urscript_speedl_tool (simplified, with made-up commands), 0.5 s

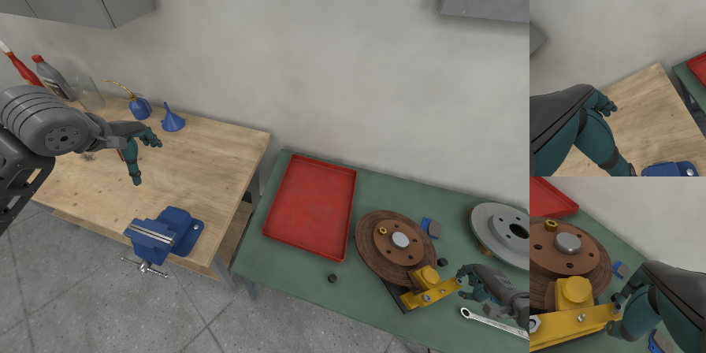R 546 656 123, 1 100 1, 34 -1 94, 16, tips 15 28 124, 14 75 126, 7 44 74, -10 40 66. L -279 384 343, 0 100 0, -7 0 -100, 96, tips 15 12 123, 21 -106 124, 4 -106 125, -13 -107 122. Base. Camera 780, 0 79 61, 100 0 0

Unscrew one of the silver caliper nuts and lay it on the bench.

right: speedl(in_tool([-0.024, 0.031, -0.002, 0.00, 0.00, 0.00]), a=5)
right: rq_move(222)
right: set_thumb([0.000, 0.000, 0.000])
right: set_index([0.000, -0.001, 0.000])
right: set_middle([0.000, 0.000, 0.000])
right: set_ring([0.000, 0.000, 0.000])
left: speedl(in_tool([0.000, 0.000, 0.000, 0.00, 0.00, 0.00]), a=5)
left: rq_move(0)
left: set_thumb([0.000, 0.000, 0.000])
left: set_index([0.000, 0.000, 0.000])
left: set_middle([0.000, 0.000, 0.000])
left: set_ring([0.000, 0.000, 0.000])
set_base([0.000, 0.001, 0.002])
